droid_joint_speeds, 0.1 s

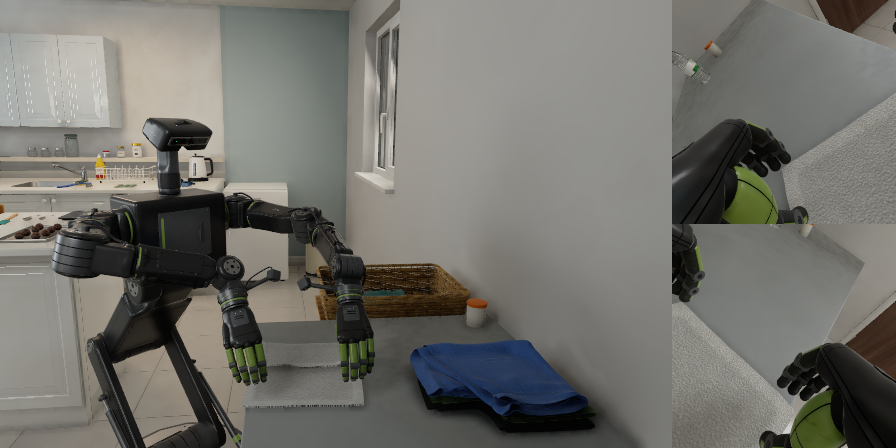R joints 96 30 -107 101 -128 77 -67, 561 -116 862, 11 13 -99, 87 -49 3, 47, tips 15 16 124, 21 78 126, 4 78 125, -12 79 122, -28 80 109. L joints 91 7 -108 39 115 -42 -19, 694 24 859, 5 0 -100, -72 69 -3, 47, tips 15 -16 124, 21 -78 125, 4 -78 126, -13 -78 121, -28 -80 109. Torso joints 342. Base. Camera 1294 -694 1369, -65 73 -20, 75 67 1

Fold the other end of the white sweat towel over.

[-0.13, 0.04, -0.05, -0.13, -0.12, -0.21, -0.05, 0.51, 0.000, 0.000, 0.000, 0.000, 0.000, 0.000, 0.000, 0.000, 0.000, 0.000, 0.000, 0.000, 0.000, 0.000, 0.000, -0.26, -0.32, 0.18, -0.64, 0.07, -0.08, -0.38, 0.51, 0.000, 0.000, 0.000, 0.000, 0.000, 0.000, 0.000, 0.000, 0.000, 0.000, 0.000, 0.000, 0.000, 0.000, 0.000, 0.000, 0.000, 0.000, 0.00]
